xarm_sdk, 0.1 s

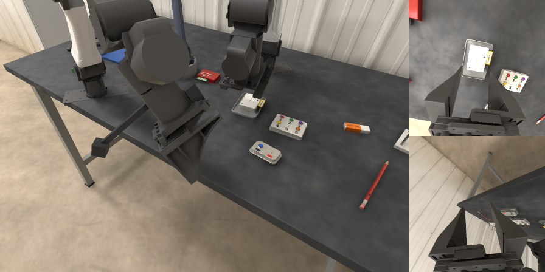R 545 -105 117, 38 47 -80, -91 1 -42, 55. L 269 141 82, -19 17 -97, 68 73 -1, 58. Camera 804 -150 442, -70 20 -68, 27 96 0
right.set_servo_cartesian([544.6, -105.4, 117.2, -152.0, 25.3, -77.7])
right.set_gripper_position(622)
left.set_servo_cartesian([269.3, 140.9, 82.2, -179.7, -14.6, 137.1])
left.set_gripper_position(657)

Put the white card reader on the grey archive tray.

right.set_servo_cartesian([544.6, -105.4, 117.4, -152.0, 25.3, -77.7])
left.set_servo_cartesian([256.7, 151.3, 105.0, -180.1, -10.9, 137.2])
